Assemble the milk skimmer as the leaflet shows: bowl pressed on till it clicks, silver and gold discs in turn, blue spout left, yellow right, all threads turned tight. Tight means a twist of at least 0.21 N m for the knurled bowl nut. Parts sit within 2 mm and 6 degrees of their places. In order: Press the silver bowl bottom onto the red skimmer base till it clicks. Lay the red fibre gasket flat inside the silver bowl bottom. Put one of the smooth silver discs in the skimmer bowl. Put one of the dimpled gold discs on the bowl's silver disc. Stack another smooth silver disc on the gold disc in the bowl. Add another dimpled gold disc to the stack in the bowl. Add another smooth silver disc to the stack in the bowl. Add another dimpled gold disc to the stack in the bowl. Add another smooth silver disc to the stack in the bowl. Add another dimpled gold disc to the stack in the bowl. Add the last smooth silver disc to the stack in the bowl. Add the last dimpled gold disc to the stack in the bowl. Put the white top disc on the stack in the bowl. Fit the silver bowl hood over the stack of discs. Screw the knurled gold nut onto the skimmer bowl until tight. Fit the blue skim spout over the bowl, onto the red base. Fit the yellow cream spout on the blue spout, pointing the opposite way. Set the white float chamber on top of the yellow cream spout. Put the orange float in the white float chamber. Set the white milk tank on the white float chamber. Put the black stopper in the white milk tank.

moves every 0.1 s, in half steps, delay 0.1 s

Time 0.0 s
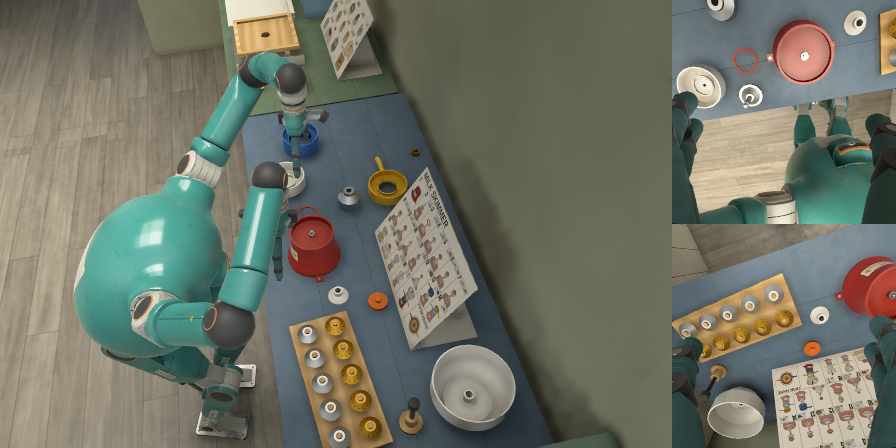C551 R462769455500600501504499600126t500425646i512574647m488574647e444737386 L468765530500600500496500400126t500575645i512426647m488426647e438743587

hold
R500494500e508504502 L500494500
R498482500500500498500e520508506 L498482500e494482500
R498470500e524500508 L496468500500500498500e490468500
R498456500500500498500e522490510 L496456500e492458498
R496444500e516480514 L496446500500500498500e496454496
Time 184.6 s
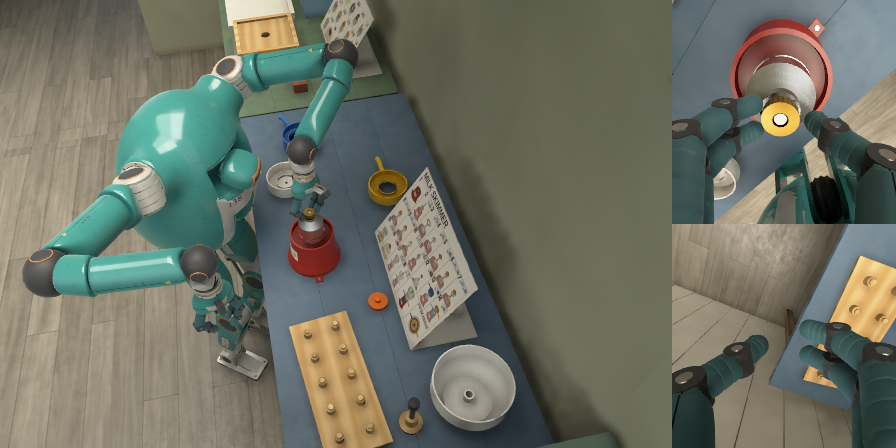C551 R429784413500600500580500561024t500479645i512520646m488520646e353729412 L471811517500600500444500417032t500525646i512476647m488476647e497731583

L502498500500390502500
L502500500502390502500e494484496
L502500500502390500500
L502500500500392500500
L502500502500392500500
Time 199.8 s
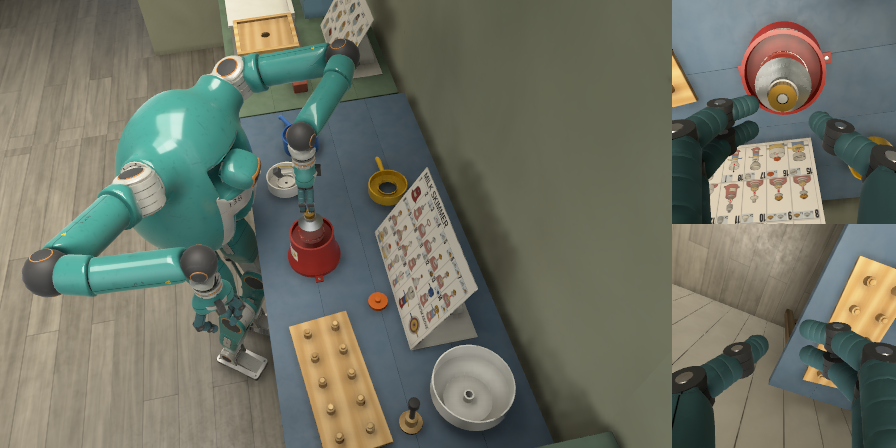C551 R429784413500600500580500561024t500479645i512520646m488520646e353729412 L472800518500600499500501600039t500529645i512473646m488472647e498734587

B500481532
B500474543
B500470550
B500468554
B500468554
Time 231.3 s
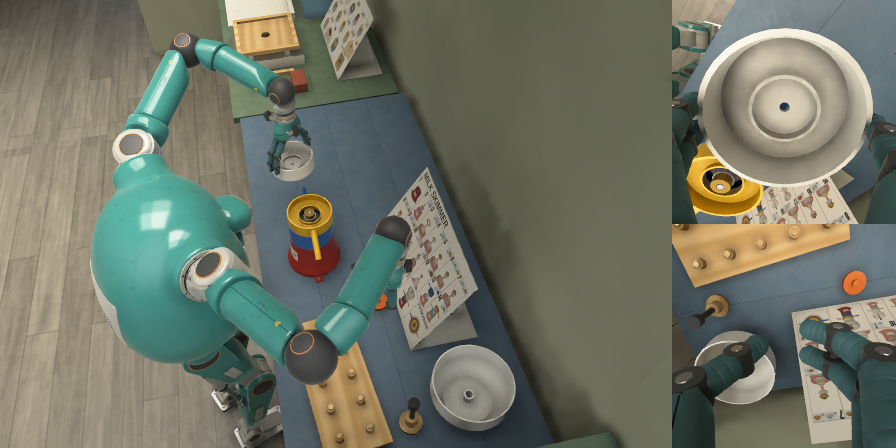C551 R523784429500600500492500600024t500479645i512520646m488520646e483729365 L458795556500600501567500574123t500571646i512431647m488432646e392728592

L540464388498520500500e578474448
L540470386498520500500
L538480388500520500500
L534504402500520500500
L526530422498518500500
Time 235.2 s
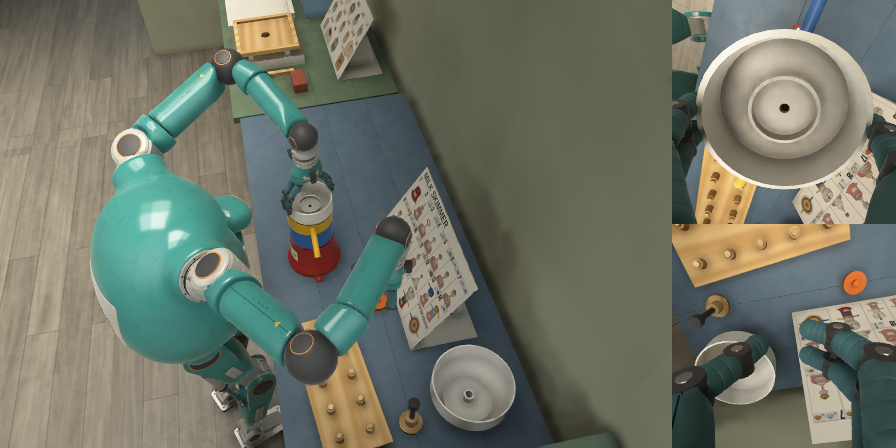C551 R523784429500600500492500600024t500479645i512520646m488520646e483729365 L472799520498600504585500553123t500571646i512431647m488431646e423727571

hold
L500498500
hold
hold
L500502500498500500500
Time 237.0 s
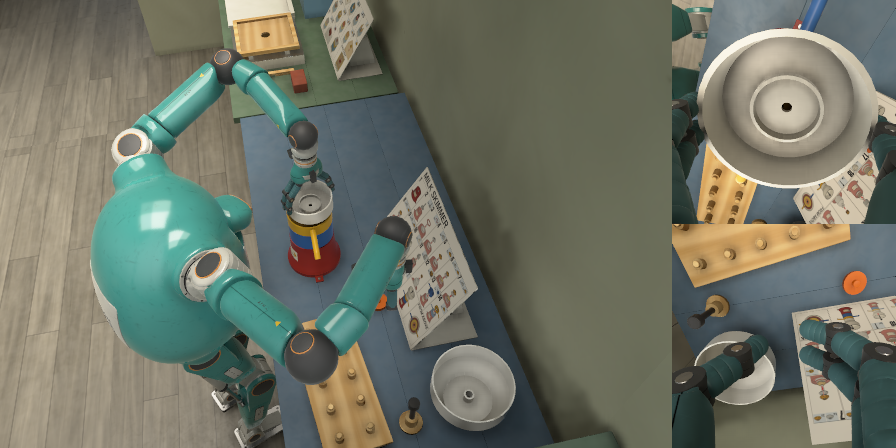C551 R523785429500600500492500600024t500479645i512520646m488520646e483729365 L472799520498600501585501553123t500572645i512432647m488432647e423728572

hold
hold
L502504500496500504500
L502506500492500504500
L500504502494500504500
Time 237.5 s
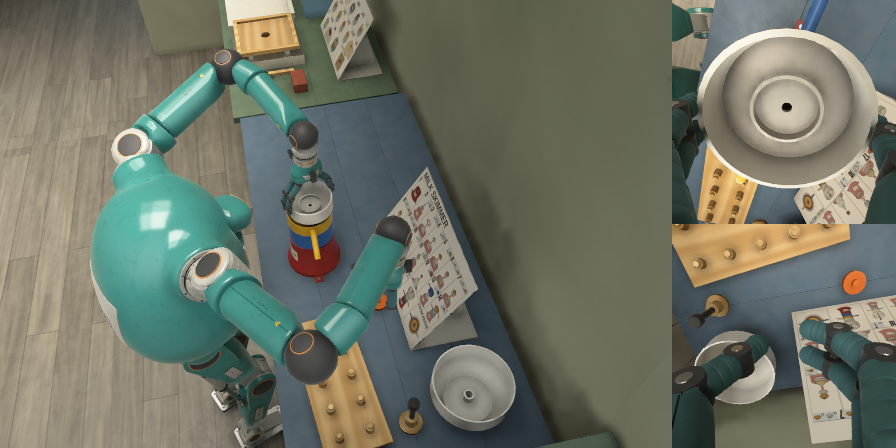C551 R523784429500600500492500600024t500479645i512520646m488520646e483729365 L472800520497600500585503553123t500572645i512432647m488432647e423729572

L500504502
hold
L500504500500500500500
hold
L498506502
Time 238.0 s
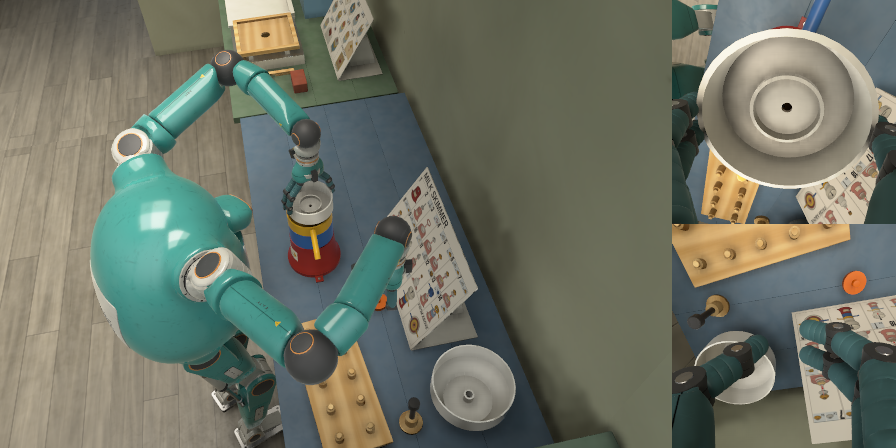C551 R523784429500600500492500600024t500479645i512520646m488520646e483729365 L472800520496600498585505553123t500572645i512432647m488432647e423730573

L496510502
L496514502
L500500500500500500500
L498498502500500502500
hold
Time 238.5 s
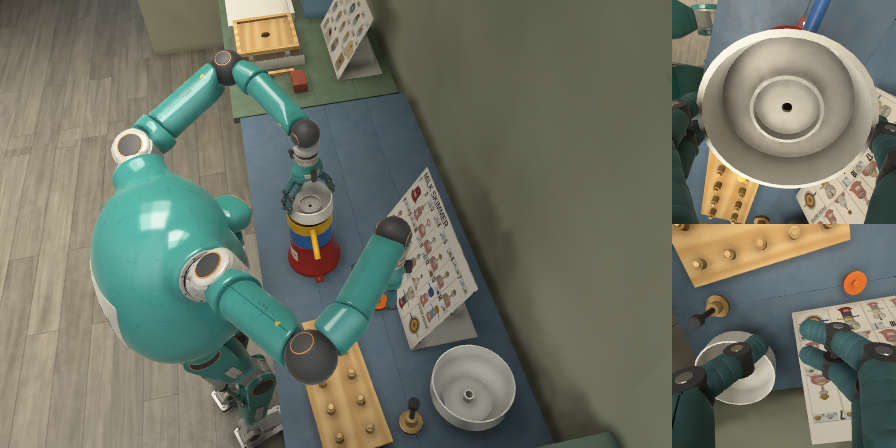C551 R523785429499600500492500600024t500479645i512520646m488520646e483729365 L472800520496600498585504553123t500573645i512432647m488432647e423730573

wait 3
L500504500
L500508500
hold
L500508502
hold
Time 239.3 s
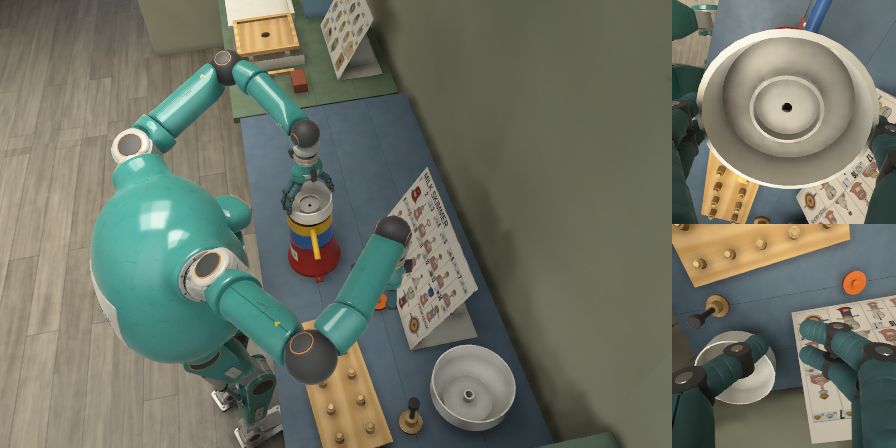C551 R523784429500600500492500600024t500479645i512520646m488520646e483729365 L471800520496600498585505553123t500573645i512432647m488432647e422730573

hold
L502508502498500502500
L502510506496500502500
L502512508
L502518506
L502500502
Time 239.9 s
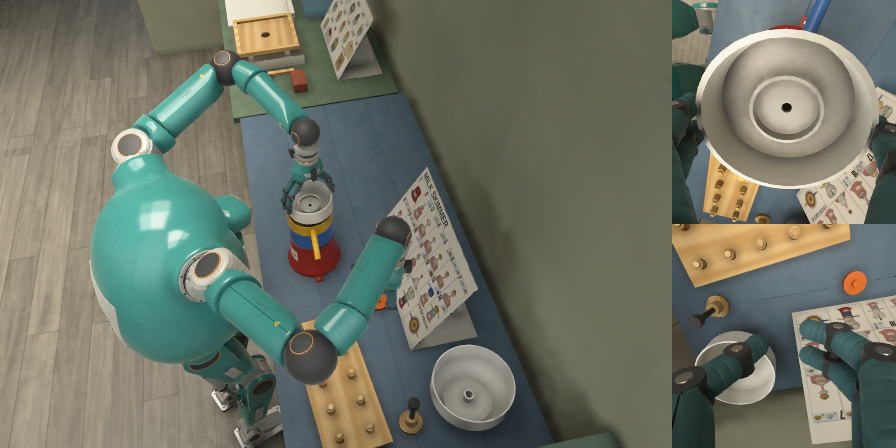C551 R523784429500600500492500600024t500479645i512520646m488520646e483729365 L472800520496600496585505553123t500572645i512432647m488432646e422730574

hold
hold
hold
hold
hold
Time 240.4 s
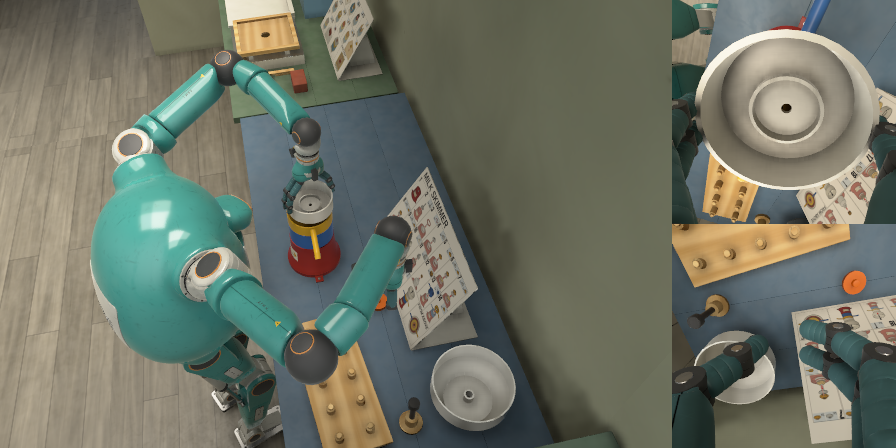C551 R523784429500600500492500600024t500479645i512520646m488520646e483729365 L472800521496600496585506553123t500572645i512432647m488432646e422731574

L500506504
L502510504
L500510504
hold
hold
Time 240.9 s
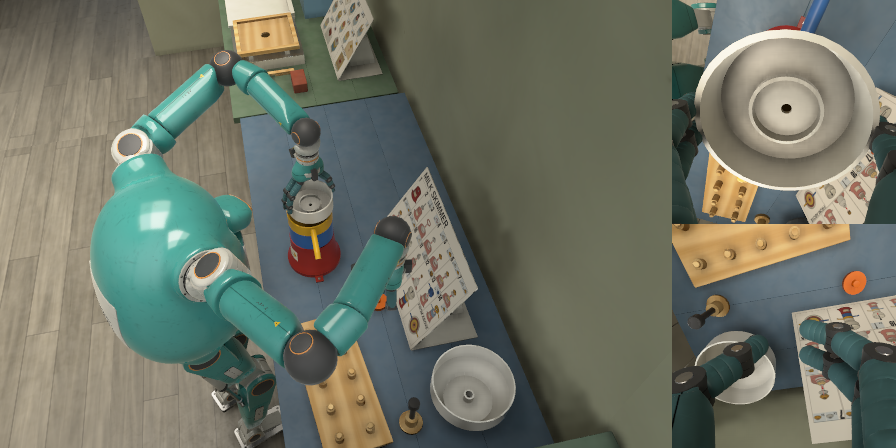C551 R523784429500600500492500600024t500479645i512520646m488520646e483729365 L472801521496600496585505553123t500572645i512432647m488432646e422731574

hold
Lt500487504m500518504
L504510506
L506510508
L504514508
L502518506
L502500502500500500500
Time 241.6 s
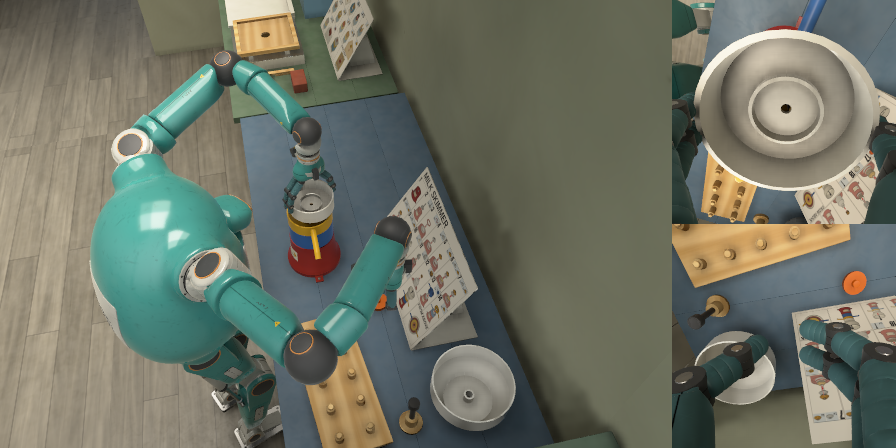C551 R523784429500600500492500600024t500479645i512520646m488520646e483729365 L473801521496600496585505553124t500572645i512431646m488432646e422731574

L500500502500500502500
L500500502
hold
hold
hold
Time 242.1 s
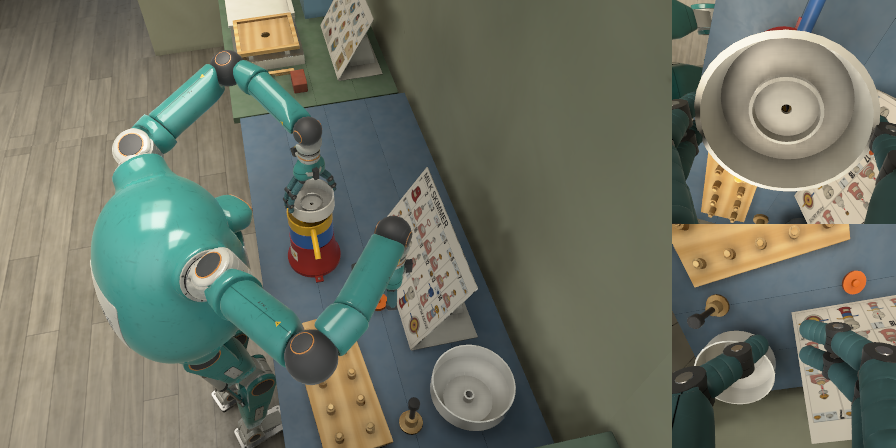C551 R523784429500600500492500600024t500479645i512520646m488520646e483729365 L473801522496600496585506553123t500573645i512432647m488432647e422731574

L498506498
L496510494500500500500
L496510494
hold
L498510498500500502500
hold
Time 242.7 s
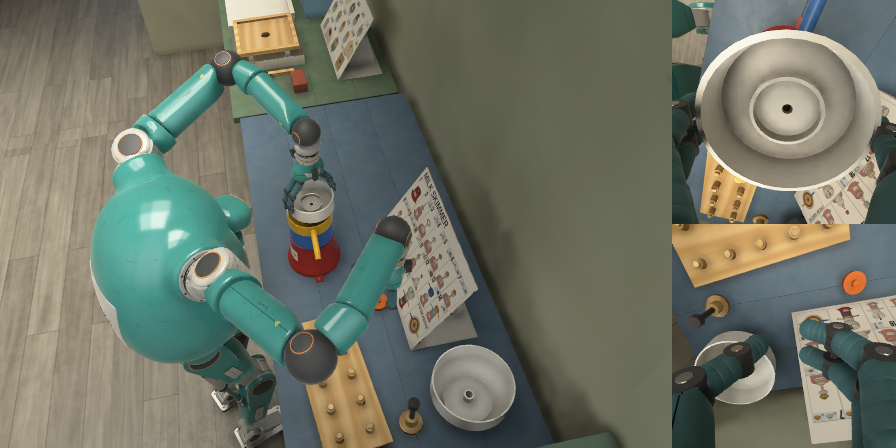C551 R523784429500600500492500600024t500479645i512520646m488520646e483729365 L472801521497600497585504553124t500573645i512433647m488433647e422731574

L498508498
L500502500
L500496500
L498494494
L494492486
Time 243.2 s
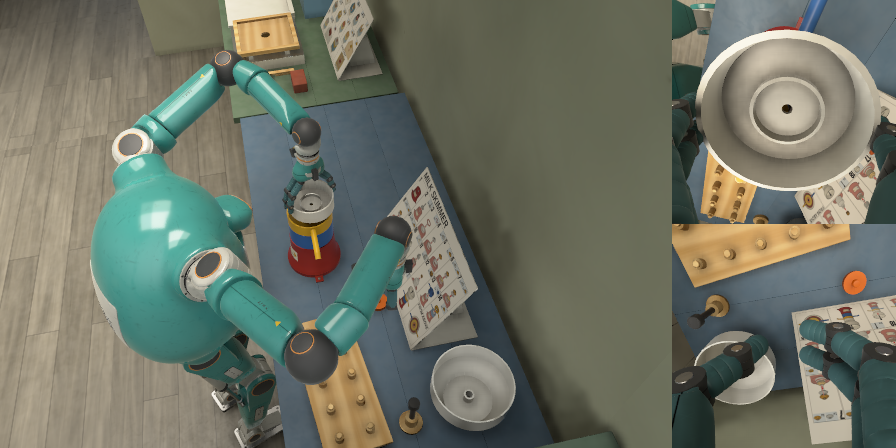C551 R523784429500600500492500600024t500479645i512520646m488520646e483729365 L472800521496600497585505553124t500573645i512433647m488433647e422731574

L492496482
L492498482
L496500488
hold
hold
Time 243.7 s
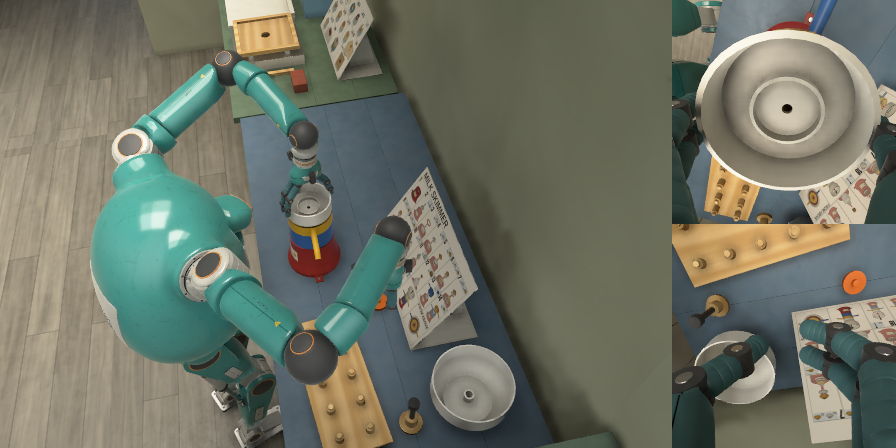C551 R523784429500600500492500600024t500479645i512520646m488520646e483729365 L471800517496600497585505553124t500573645i512433647m488433647e423730573

Li500507502m500516503
hold
L500504500
L500508498
L500510498
L500510500
L500510500
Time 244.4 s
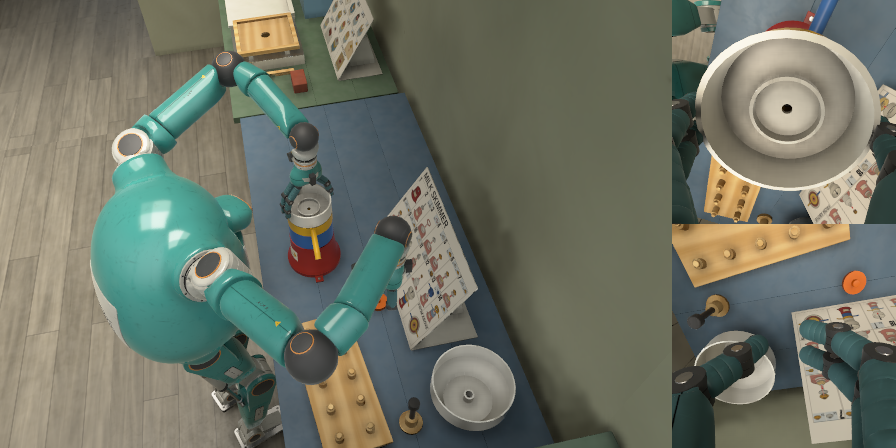C551 R523784429500600500492500600024t500479645i512520646m488520646e483729365 L471801517496600497585505553124t500573645i512432647m488433647e423730573

L500510500
hold
L500498500
hold
hold
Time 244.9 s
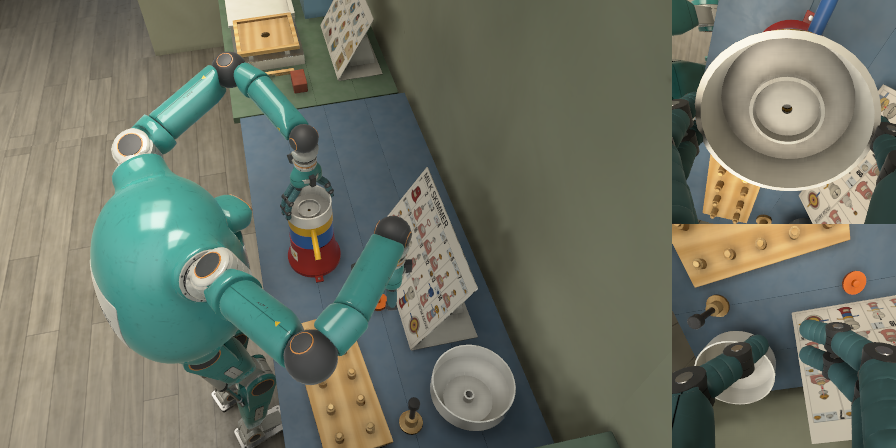C551 R523784429500600500492500600024t500479645i512520646m488520646e483729365 L471802517496600497585505553124t500573645i512432647m488433647e424731573

hold
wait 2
L498500500t500491502i500504501m500510502
R500498502 Lt500499500i500501500m500502500
R498488508 L500498500t500501500i500499500m500499500
R498484520 L500494500t500503500i500497500m500498500
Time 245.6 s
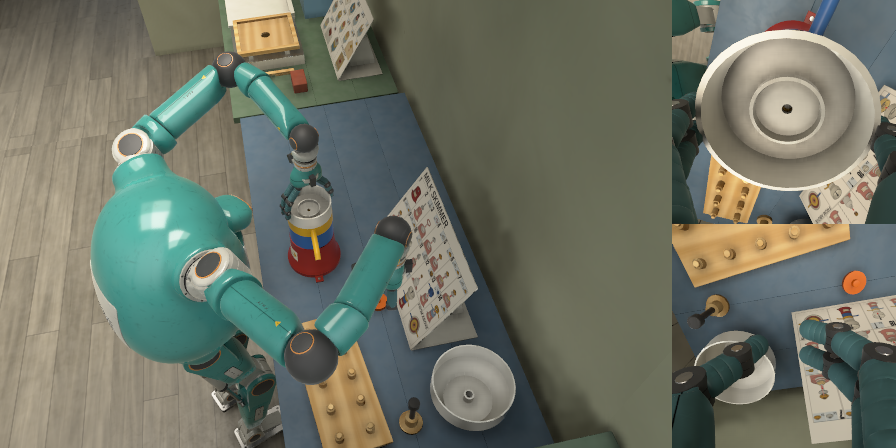C551 R523784429500600500492500600024t500479645i512520646m488520646e483729365 L471802517496600497585505553124t500574644i512432647m488432647e423731573

R498516536 L500476500t500503500i500496500m500496500
R496556552500502500500 L498458506t500505498i500493499m500493499
R494582562 L482450524500504498500i500494498m500493498
R494592566500502500500 L462452548500508498500t500501500
R494596566 L440462576500512500500
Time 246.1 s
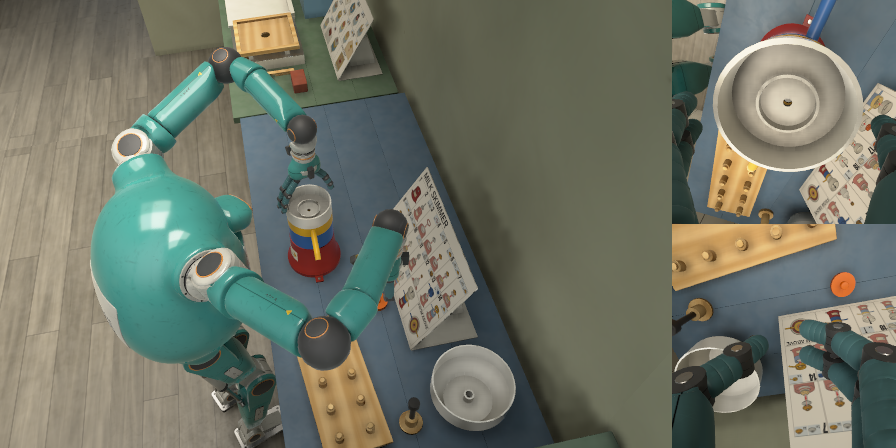C551 R522793440500600500493500600024t500479645i512520646m488520646e490728372 L469794519497600497585505552126t500579643i512425646m488425645e420727575

R494596566e548510564 L426472594502512500500m500499500
R494596566502502498500 L420480600502512500500t500499500i500499500
R494596564 L418482600500514500500
R494598562500502500500 L418484600500514500500
R496598562500502500500 L420484602502512500500e374502532
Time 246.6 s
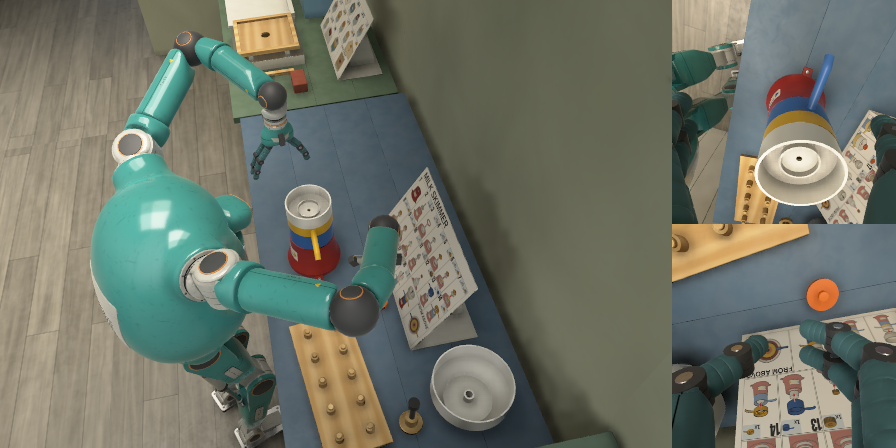C551 R521820458500600500494500600024t500479645i512520646m488520646e504733390 L450787543498600497591503542126t500578644i512422645m488422645e393725591

R496592556 L420486602502512500500e374502520
R496582546502502498500 L418488600502514500500e374506510
R498568528 L418488600502514500500e378510500
R500546516 L420486600502512498500
R500526506 L420490602502512500500
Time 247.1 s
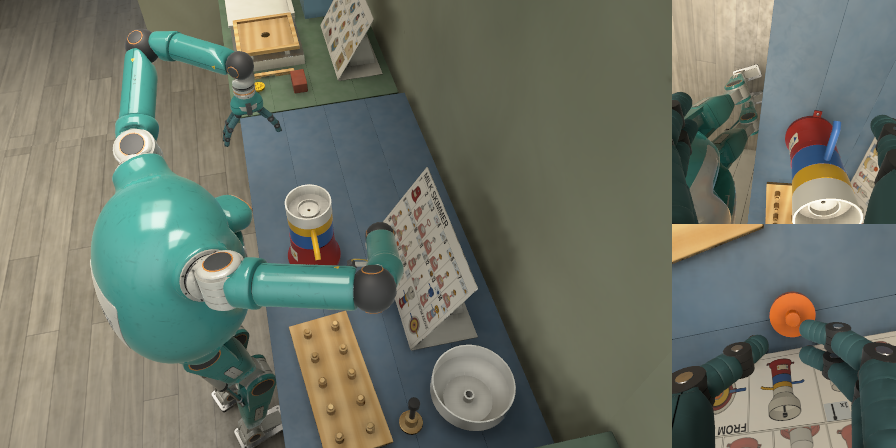C551 R520843471500600500496500600024t500479645i512520646m488520646e512744408 L428783571499600499595501530126t500578643i512422645m488422645e358727596

L418494602502512500500
L424494596502512500500
L430500584502512500500
L448514562502510500500
L468522540502506500500
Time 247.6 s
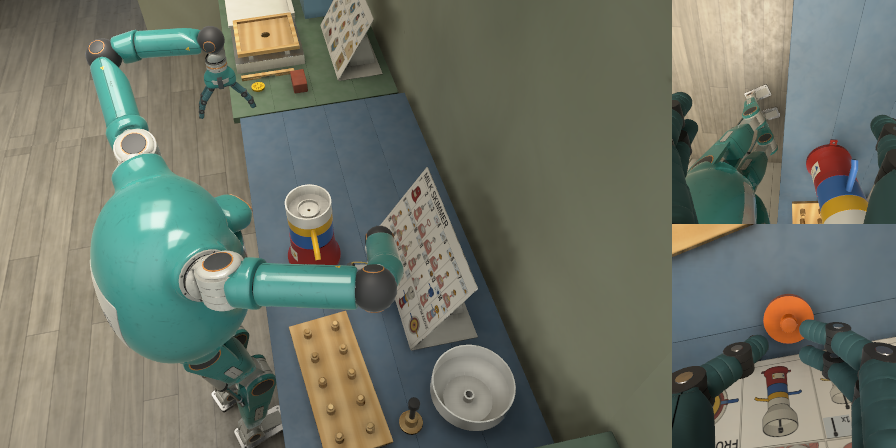C551 R520846472500600500496500600024t500479645i512520646m488520646e512746410 L407781597500600499598500520126t500578643i512422645m488422645e334730590

L486516520502504500500
hold
hold
hold
R500516502
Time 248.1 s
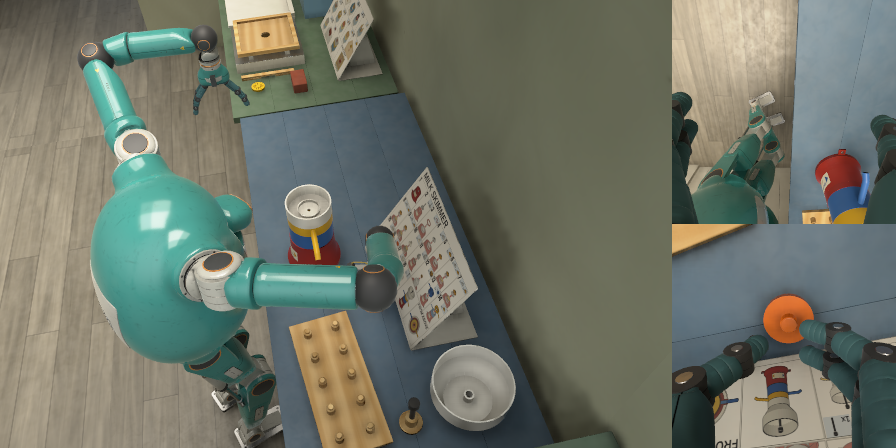C551 R520846472500600500496500600024t500479645i512520646m488520646e512746410 L403784602500600500599500516126t500578643i512422645m488422645e330730588

R500530504
R500536502
R502534502e504516516
R502534500 L500500500
R500530500t500503501i500497501m500497501
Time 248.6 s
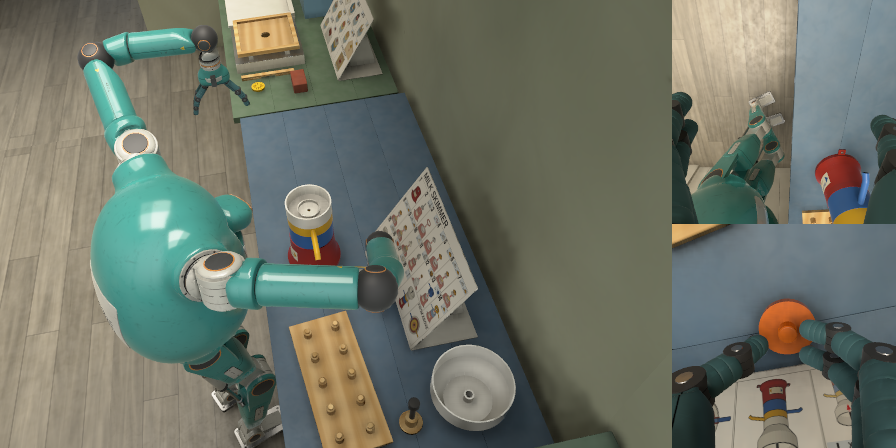C551 R520853473500600500496500600024t500479645i512520646m488520646e513750412 L403784602500600500599500516126t500578643i512422645m488422645e330730588

R500518500t500504501i500496501m500496501
R500508500t500504500i500496500m500496500
Rt500506500i500494500m500494500
Rt500506500i500494500m500494500
Rt500505500i500495500
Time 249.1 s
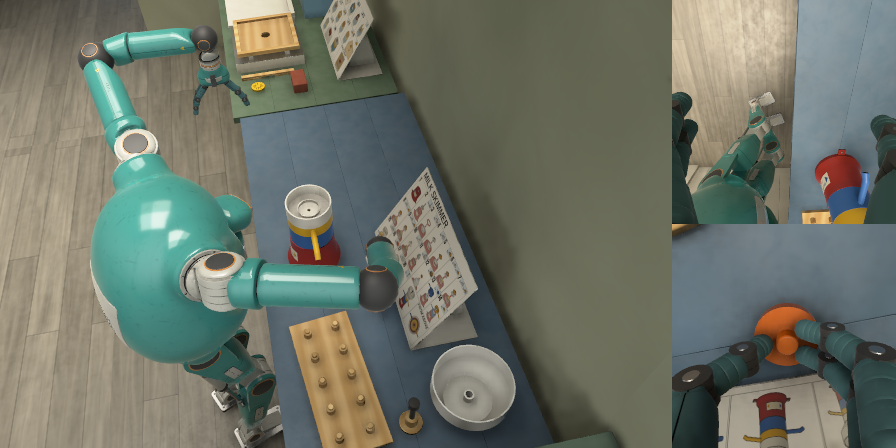C551 R520858473500600500496500600015t500483646i512516647m488516647e514753414 L403784602500600500599500516126t500578643i512422645m488422645e330730588

Rt500501500i500494500m500499500
Rt500500499i500494499m500500499
Rt500505498i500498499m500496498
R500498500t500506498m500495499
R500480500
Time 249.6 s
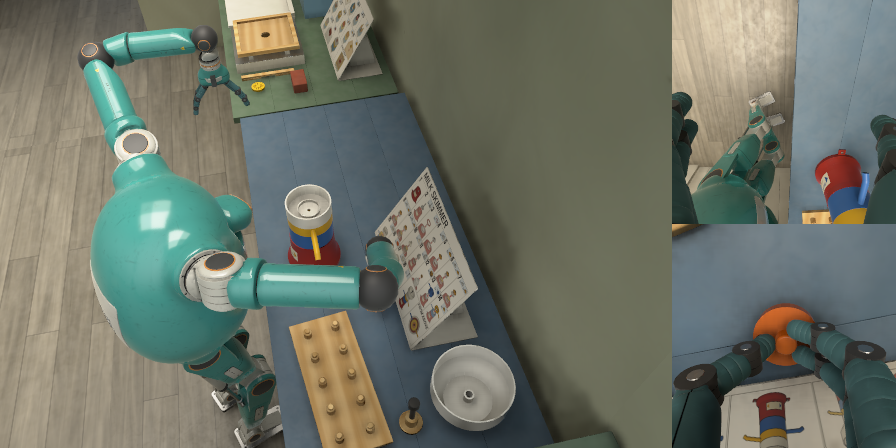C551 R520858473500600500496500600010t500485646i512510647m488514647e514753414 L403784602500600500599500516126t500578643i512422645m488422645e330730588

R500458500i500498499 L500500500
R500432500m500495498
R498412500
R498392502e486438476
R496380504e484434478
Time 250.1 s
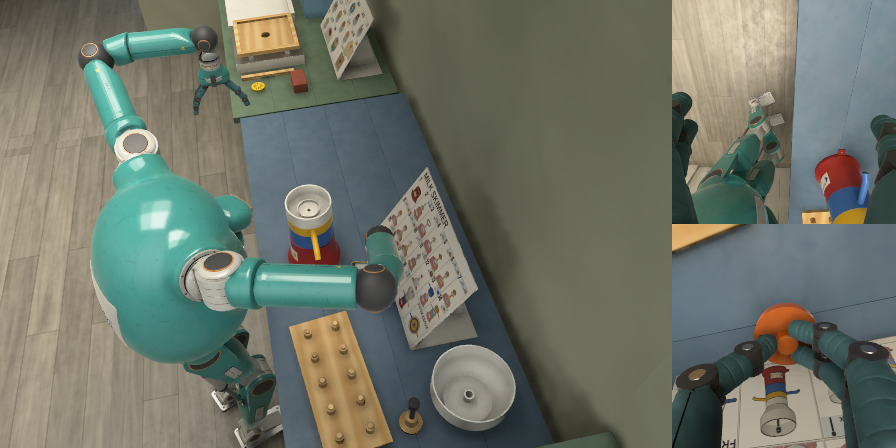C551 R520844473501600500496500600009t500486646i512512647m488513647e512745409 L403784602500600500599500516126t500578643i512422645m488422645e330730588

R490376510t500505498i500497498m500495498e482440480
R482380516e484448488
R472380528i500497499e484448502
R458392538e488452520
R446404552
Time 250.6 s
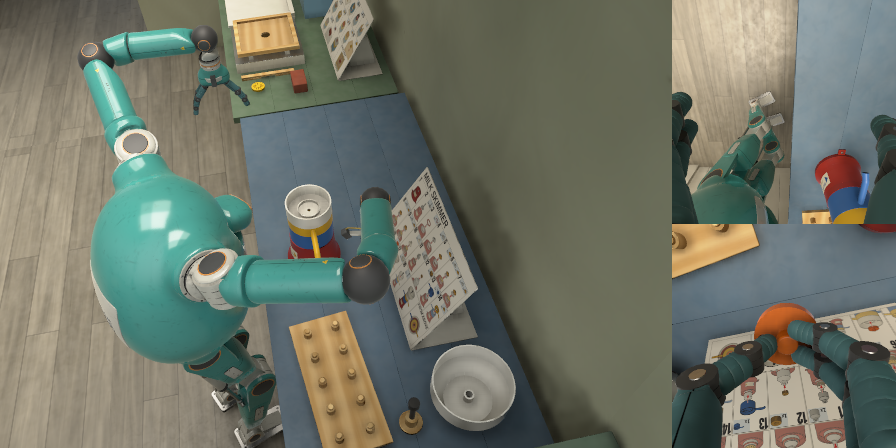C551 R516811477501600501496499600009t500487646i512511646m488513647e508729405 L403785602500600500599500516126t500578643i512422645m488422645e330730588

R434420564
R424432572
R418444576
R416454580e484464590
R414464582e478466596
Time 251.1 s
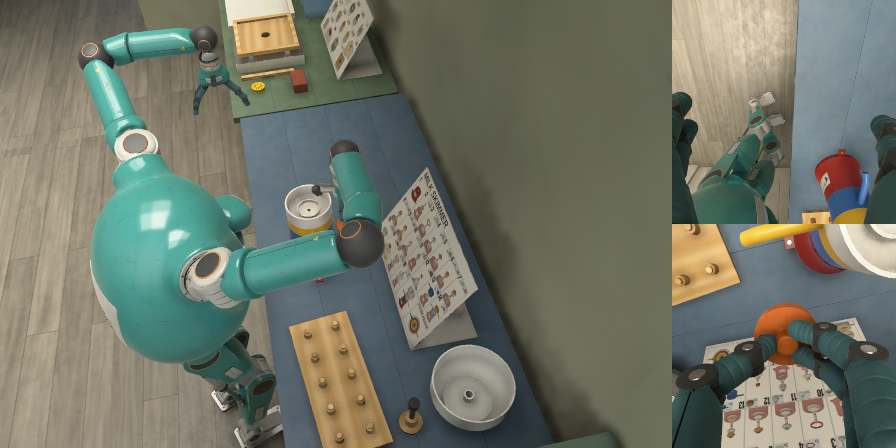C551 R497789494500600500496500600009t500487646i512511647m488513647e506719420 L403784602500600500599500516126t500578643i512422645m488422645e330730588

R412478584e474476600
R416496580e472488598
R436528558500498500500e480504578
R462558534e494522554
R486564514e504528532
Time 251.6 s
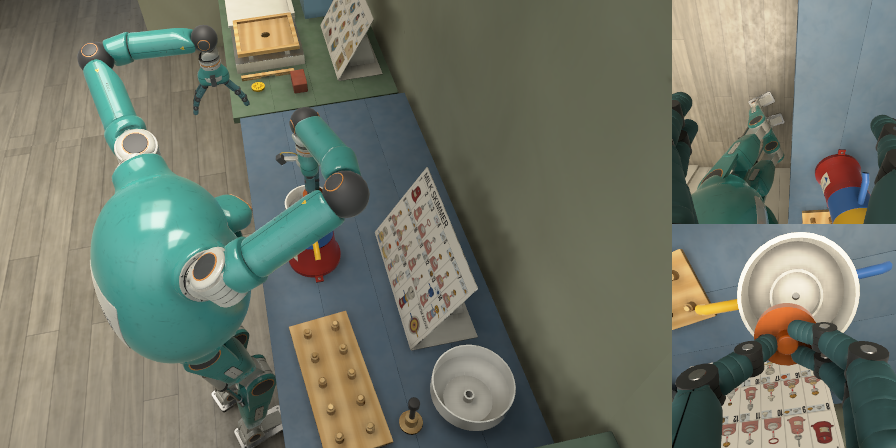C551 R475787515500600500496500600009t500487646i512511647m488513647e499713445 L403784602500600500599500516126t500578643i512422645m488422645e330730588

R496552504e508522514
R500530500e506512504
hold
hold
R500500498
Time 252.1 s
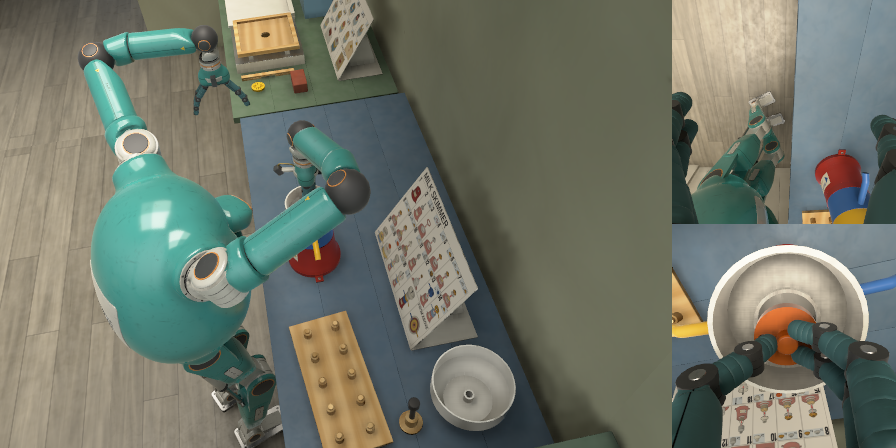C551 R473798517500600500495500600009t500487646i512511647m488513647e500718450 L403784602500600500599500516126t500578643i512422645m488422645e330730588

hold
R498504500502500502500
R494506502
R494508502
R496508502
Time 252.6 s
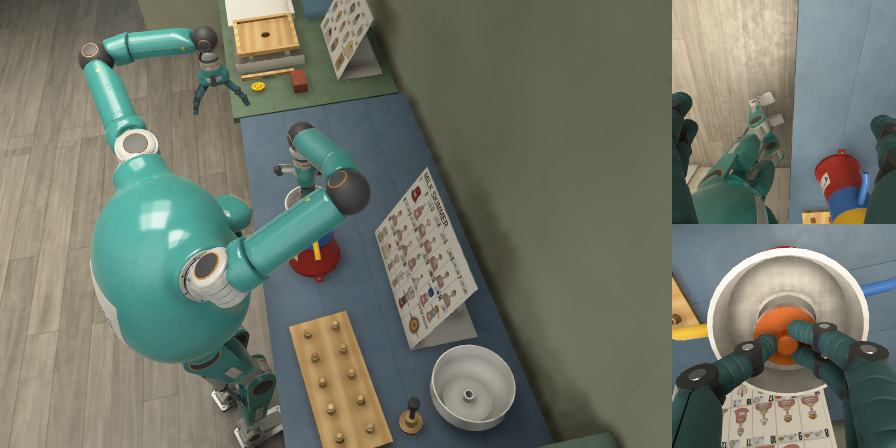C551 R473798517499600501495499600009t500487646i512511647m488513647e501718450 L403784602500600500599500516126t500578643i512422645m488422645e330730588

R498510500
R500510500
R500512500
R500512500
R500510498
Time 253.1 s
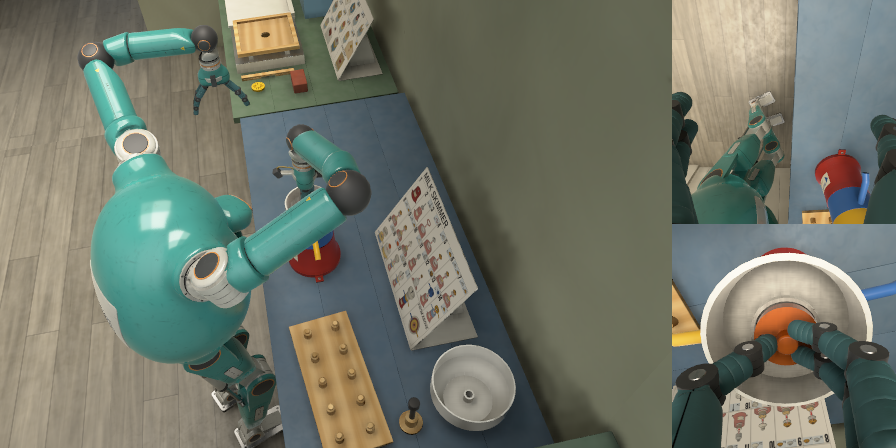C551 R472801517499600501495499600009t500487646i512511647m488513647e501720451 L403784602500600500599500516126t500578643i512422645m488422645e330730588

R500510500
hold
R500500500
hold
hold
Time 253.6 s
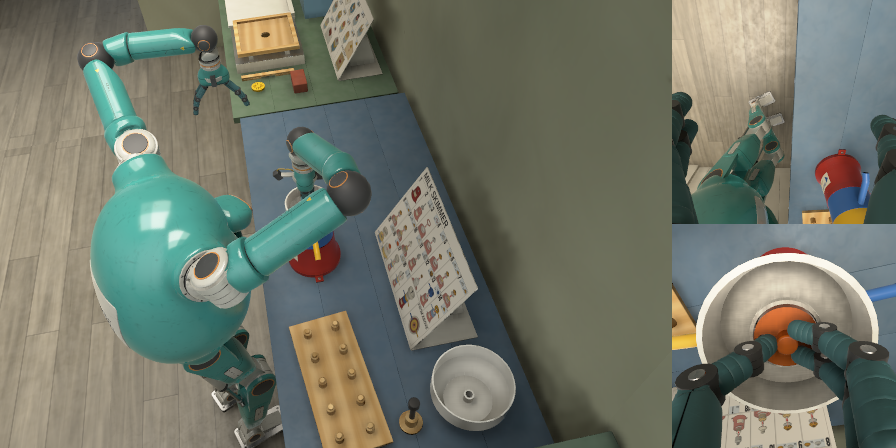C551 R472803517500600501495499600009t500486646i512511647m488513647e501720451 L403784602500600500599500516126t500578643i512422645m488422645e330730588

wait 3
Rt500504499m500496499
R502498500t500502500i500499500m500498500
Rt500499500i500501500m500501500
R500496500t500498500i500502500m500502500
R500478500t500497500i500504500m500503500
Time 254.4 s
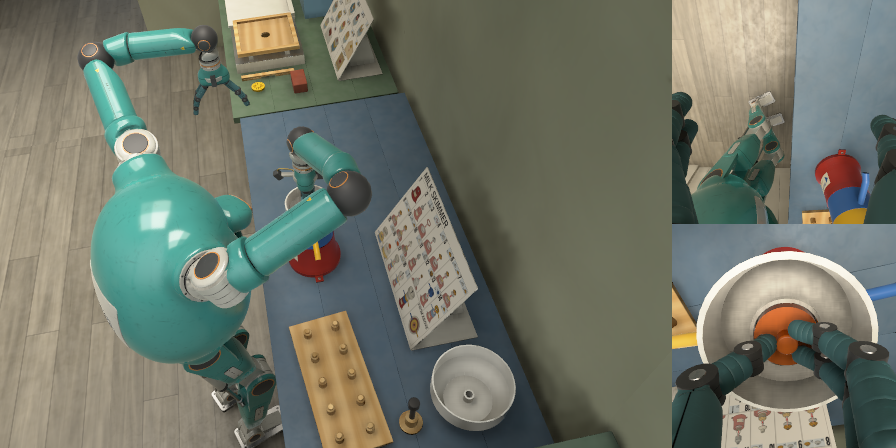C551 R472802517499600501495499600010t500486646i512512647m488514647e501720451 L403784602500600500599500516126t500578643i512422645m488422645e330730588

R502458498t500501500i500500499m500499500
R512444484t500497500i500504500m500503500
R528444466t500490499i500511500m500509499
R554466438e516488418
R574496414e524502396
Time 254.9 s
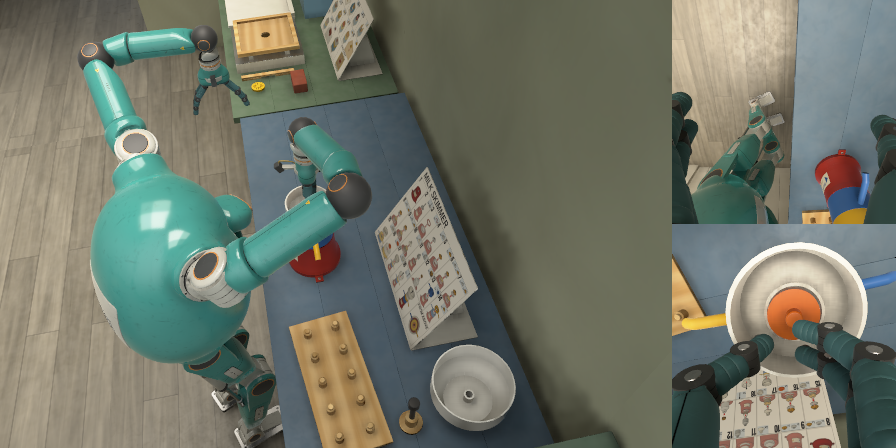C551 R475791514500600501495499600019t500481646i512517647m488518647e501716444 L403784602500600500599500516126t500578643i512422645m488422645e330730588

R582514404m500503500e524516388
R582524404e518524390
R582524406500500500500e506522392
R580528408
R580528408
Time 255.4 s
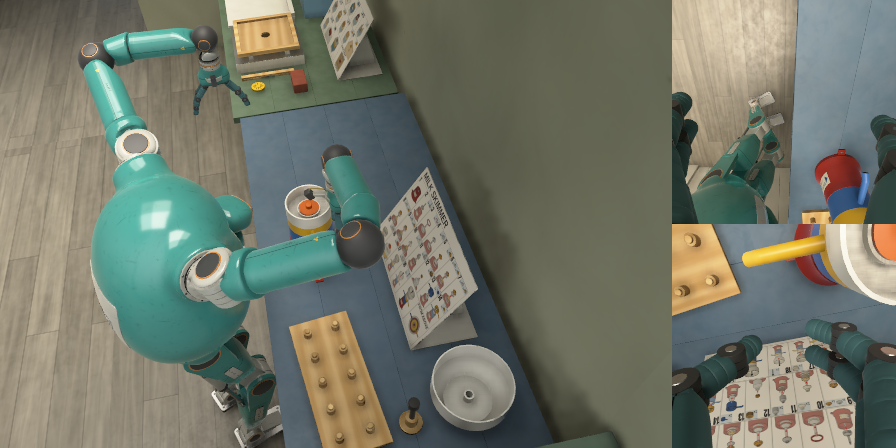C551 R497794489499600502495498600033t500474645i512525647m488524646e506720414 L403784602500600500599500516126t500578643i512422645m488422645e330730588

R580530406
R582530406
R582530408e478518428
R580530410
R580532410500502498500
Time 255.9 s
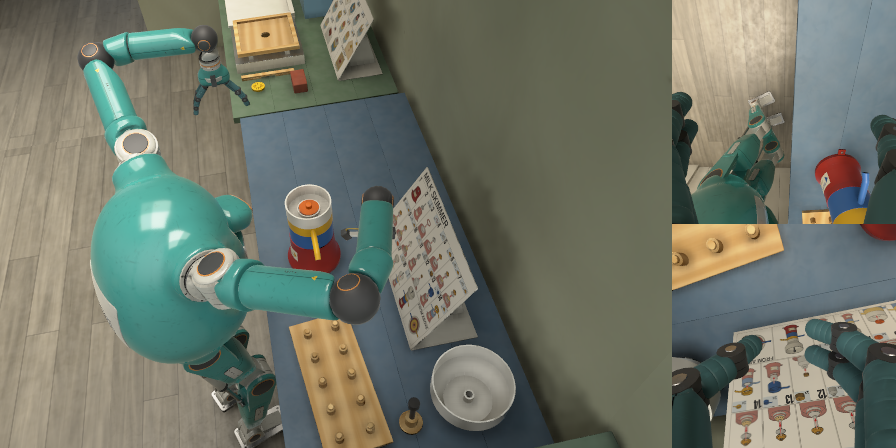C551 R519802463499600501495499600033t500474645i512525647m488524646e502727390 L403784602500600500599500516126t500578643i512422645m488422645e330730588

R582534408
R584532408
R582532408
R580534408e492510482
R580534408
